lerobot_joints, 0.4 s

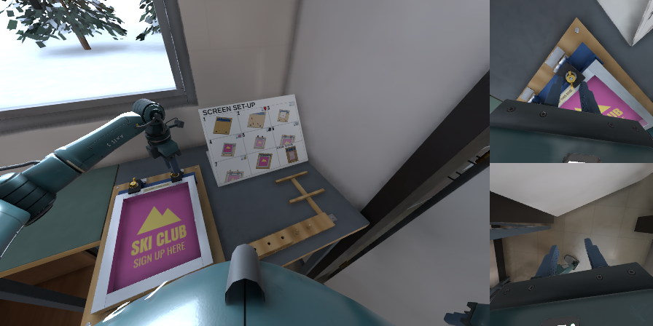R joints 75 132 -125 134 -136 45 71, 120 -489 -9, 16 -19 -97, -77 -64 -1, 50. L joints 66 40 -60 83 -110 100 -5, 531 258 95, 0 -1 -100, -65 -76 1, 32. Torso joints 374. Base. Head 0 43. Camera 112 0 507, 73 0 -68, 0 -100 0
{"right_j1.pos": 75.3, "right_j2.pos": 132.2, "right_j3.pos": -124.8, "right_j4.pos": 134.4, "right_j5.pos": -135.8, "right_j6.pos": 45.0, "right_j7.pos": 71.3, "right_grip.pos": 45, "left_j1.pos": 65.6, "left_j2.pos": 40.3, "left_j3.pos": -60.1, "left_j4.pos": 82.5, "left_j5.pos": -109.9, "left_j6.pos": 100.3, "left_j7.pos": -4.9, "left_grip.pos": 29, "t1.pos": 373.8, "forward.pos": 0.0, "left.pos": 0.0, "turn_left.pos": 0.0, "pan.pos": 0.0, "tilt.pos": 43.0}

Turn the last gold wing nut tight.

{"right_j1.pos": 75.3, "right_j2.pos": 132.2, "right_j3.pos": -124.8, "right_j4.pos": 134.4, "right_j5.pos": -135.8, "right_j6.pos": 44.9, "right_j7.pos": 71.2, "right_grip.pos": 45, "left_j1.pos": 59.3, "left_j2.pos": 52.8, "left_j3.pos": -52.1, "left_j4.pos": 104.6, "left_j5.pos": -110.1, "left_j6.pos": 94.1, "left_j7.pos": 23.6, "left_grip.pos": 46, "t1.pos": 373.7, "forward.pos": 0.0, "left.pos": 0.0, "turn_left.pos": 0.0, "pan.pos": 0.0, "tilt.pos": 43.0}
